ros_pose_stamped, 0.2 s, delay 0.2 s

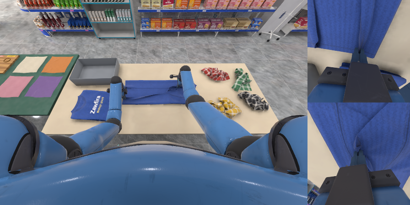R 681 -231 28, 9 0 -100, -100 0 -9, 4. L 560 263 26, 0 1 -100, -100 -1 0, 5. Base. Head 0 62. Camera 95 0 810, 47 0 -88, 0 -100 0
right_pose: {position: {x: 0.6809, y: -0.2313, z: 0.0278}, orientation: {x: -0.707, y: 0.705, z: -0.033, w: 0.033}}
right_gripper: {position: 0.0037}
left_pose: {position: {x: 0.5600, y: 0.2632, z: 0.0262}, orientation: {x: -0.710, y: 0.704, z: 0.000, w: 0.004}}
left_gripper: {position: 0.0049}
base: {forward: 0.0000, left: 0.0000, turn_left: 0.000}
head: {pan: 0.002, tilt: 1.083}

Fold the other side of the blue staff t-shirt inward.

right_pose: {position: {x: 0.6817, y: -0.2313, z: 0.0281}, orientation: {x: -0.708, y: 0.705, z: -0.030, w: 0.030}}
right_gripper: {position: 0.0397}
left_pose: {position: {x: 0.5601, y: 0.2632, z: 0.0260}, orientation: {x: -0.710, y: 0.704, z: 0.000, w: 0.004}}
left_gripper: {position: 0.0374}
base: {forward: 0.0000, left: 0.0001, turn_left: 0.000}
